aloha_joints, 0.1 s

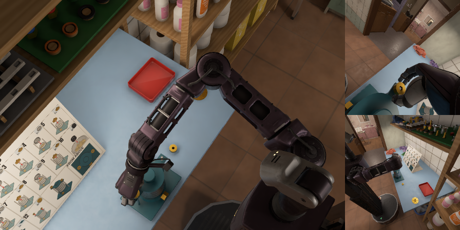R joints 102 13 -109 103 108 -36 -16, 392 133 172, 0 -1 -100, -12 99 -1, 32, tips 14 17 105, 21 61 105, 5 62 105, -8 36 48, -19 34 44. Torso joints 684. Base. Camera 160 277 1305, 23 -33 -91, -81 -59 1
[1.783, 0.226, -1.909, 1.799, 1.889, -0.628, -0.287, 0.39, 0.014, 0.017, 0.105, 0.021, 0.061, 0.105, 0.005, 0.062, 0.105, -0.008, 0.036, 0.048, -0.019, 0.034, 0.044, 0.684, 0.000, 0.000, 0.000]

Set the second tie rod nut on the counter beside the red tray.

[1.939, 0.186, -2.070, 1.917, 1.571, -0.442, 0.335, 0.39, 0.013, 0.017, 0.105, 0.021, 0.061, 0.105, 0.005, 0.061, 0.105, -0.008, 0.034, 0.051, -0.018, 0.033, 0.048, 0.684, 0.000, 0.000, 0.000]
